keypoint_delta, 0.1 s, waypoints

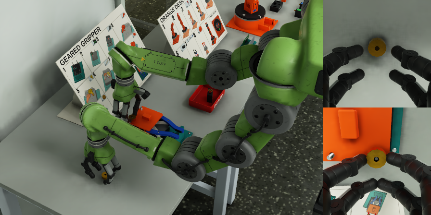R -122 1193 1282, 0 100 0, -48 0 -88, 22, tips 17 -19 147, 18 19 146, -18 7 142, -18 -7 143. L -194 1246 1061, 0 100 0, 87 0 -50, 34, tips 18 25 146, 18 -25 146, -18 -25 147, -18 25 146. Base. Camera 2130, 0 67 74, 100 0 0

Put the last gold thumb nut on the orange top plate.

R500500500501500504497500496t500497500i500502500m500502500r500498500 L498516498496500502504500498t500500500i500500500m500500500r500500500 B501500501
